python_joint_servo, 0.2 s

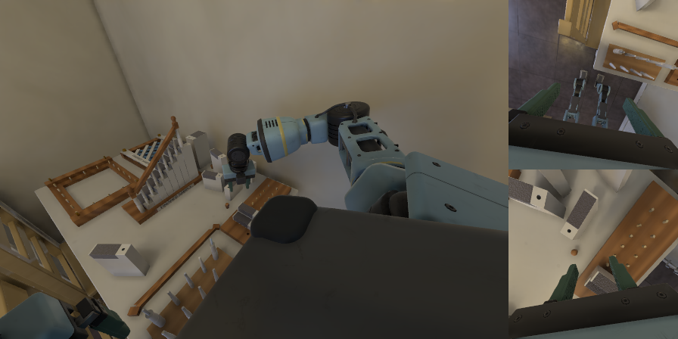R joints 123 74 -115 108 75 -71 79, 467 -453 133, 15 -13 -98, -67 -75 0, 55. L joints 114 20 -72 125 -79 104 -72, 320 47 303, 0 0 -100, 2 -100 0, 110. Torso joints 434. Base. Head -57 38. Camera 146 -72 607, 43 -66 -62, -84 -55 0
right.servo_j([2.143, 1.289, -2.013, 1.883, 1.314, -1.238, 1.385])
right.gripper.move(0.055)
left.servo_j([1.989, 0.347, -1.262, 2.187, -1.378, 1.821, -1.257])
left.gripper.move(0.110)
torso.move(0.434)
base.move(0.000, 0.000, 0.000)
head.move(-0.992, 0.663)

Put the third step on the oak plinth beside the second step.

right.servo_j([2.156, 1.195, -2.029, 1.747, 1.359, -1.269, 1.611])
